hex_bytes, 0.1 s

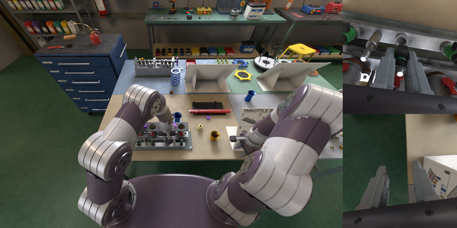R 363 670 271, -1 100 0, -12 0 99, 38. L -26 742 384, 0 100 0, -100 0 -1, 20. Base. Head 0 52. Camera 1604, 0 79 61, 100 0 0

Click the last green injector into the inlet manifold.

80080080080080080099C81480182C800800800FFF800800800800800
